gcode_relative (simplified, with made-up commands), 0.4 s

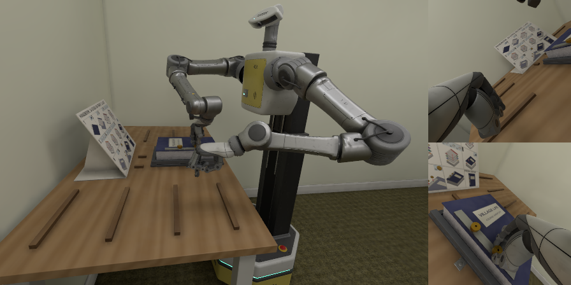R 399 29 847, 0 0 -100, 16 -99 0, 15, tips 16 35 134, 25 66 135, 7 67 135, -11 45 61. L 469 365 863, 35 -13 -93, -87 32 -38, 0, tips 22 -47 87, 19 -52 134, 6 -47 80, -11 -43 72. Base. Camera 619 976 1180, -29 -90 -31, -95 29 6

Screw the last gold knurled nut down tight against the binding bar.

T1 G91 G1 X-0.3 Y0.6 Z0.4 A-0.1 B-0.1 C-47.7 S0.8
T1 M100 (thumb) -1.1 -9.3 5.2
T1 M100 (index) 1.2 4.7 1.8
T1 M100 (middle) 0.7 5.4 2.7
T1 M100 (ring) 0.0 0.8 -0.9
